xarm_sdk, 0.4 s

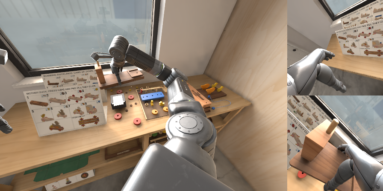R 470 -418 321, -1 0 -100, 87 -50 -1, 96, tips 15 -17 121, 21 114 120, 4 113 122, -13 113 119, -28 104 103. L 474 10 393, 0 0 -100, -100 0 0, 96, tips 15 12 123, 21 -106 124, 4 -106 125, -13 -107 122, -28 -104 102. Base. Head -56 39. Camera 50 -75 625, 42 -64 -65, -83 -56 2
right.set_servo_cartesian([470.3, -418.2, 321.0, -179.7, 0.2, 60.0])
right.set_gripper_position(850)
right.move_thumb(14.6, -16.8, 120.7)
right.move_index(21.0, 113.8, 119.6)
right.move_middle(4.3, 112.9, 122.3)
right.move_ring(-12.5, 112.5, 119.0)
right.move_little(-28.2, 103.7, 102.6)
left.set_servo_cartesian([473.9, 10.3, 393.3, 180.0, 0.1, -90.1])
left.set_gripper_position(850)
left.move_thumb(15.1, 12.0, 123.1)
left.move_index(21.1, -105.7, 124.2)
left.move_middle(4.0, -106.2, 125.3)
left.move_ring(-12.5, -106.9, 121.6)
left.move_little(-28.1, -104.4, 102.2)
base.move(0.0, 0.0, 0.0)
head.move(-56.2, 39.4)

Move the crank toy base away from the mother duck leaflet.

right.set_servo_cartesian([471.8, -415.5, 322.5, -179.8, 0.3, 60.1])
right.move_thumb(10.2, 8.3, 123.9)
right.move_index(20.3, 93.4, 125.4)
right.move_middle(4.7, 99.1, 124.2)
right.move_ring(-11.5, 98.5, 122.7)
right.move_little(-28.4, 105.2, 102.0)
left.set_servo_cartesian([475.4, 12.8, 392.6, 179.9, -0.1, -90.0])
head.move(-56.0, 39.4)
